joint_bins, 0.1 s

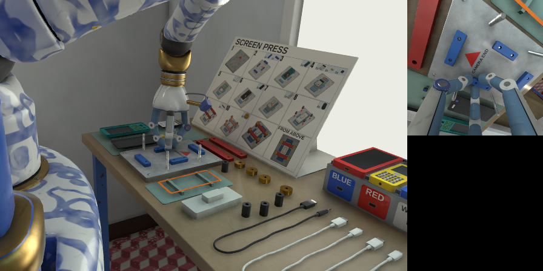R joints -87 -64 -116 106 -66 61 -105, 358 -331 25, -2 4 -100, -25 97 5, 14, tips 0 -14 146, 14 8 147, -14 8 146. Torso joints 526. Base. Camera -441 -117 359, 88 -33 -35, -33 -94 6

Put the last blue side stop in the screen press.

128 128 128 128 128 128 128 32 128 127 128 129 128 128 127 128 128 128 128 128 128
